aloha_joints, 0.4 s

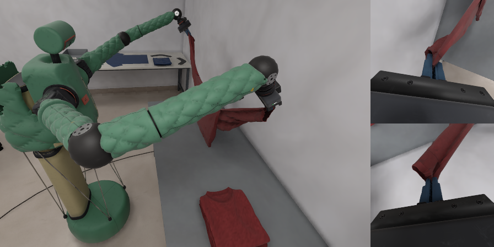R joints 119 60 -101 72 109 -70 12, 942 -565 1473, 57 28 -77, -9 95 28, 3. L joints 112 61 -87 64 107 -77 95, 932 641 1477, 55 -31 -77, -83 -10 -55, 3. Torso joints 783. Base. Camera 488 -1086 1814, 20 79 -58, 98 -21 5
[1.946, 1.064, -1.522, 1.123, 1.862, -1.350, 1.663, 0.03, 2.084, 1.039, -1.759, 1.252, 1.903, -1.213, 0.208, 0.03, 0.783, 0.000, 0.000, 0.000]

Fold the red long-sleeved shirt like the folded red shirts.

[1.888, 1.070, -1.568, 1.176, 1.754, -1.100, 1.671, 0.04, 2.022, 1.047, -1.803, 1.300, 1.796, -0.976, 0.231, 0.05, 0.784, 0.000, 0.000, 0.000]
